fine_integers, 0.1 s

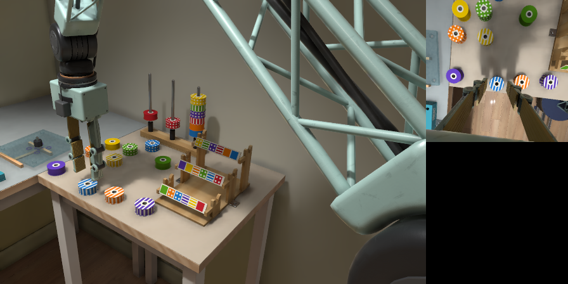R 834 -280 74, 0 -1 -100, -100 -1 0, 60. Base. Camera 100 252 596, 48 -76 -44, -83 -56 7
83384,-27951,7394,22244,-22091,115,6031,0,0,0

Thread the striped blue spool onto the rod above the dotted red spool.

83417,-27369,5794,22295,-22142,-42,6026,-2,-15,-1
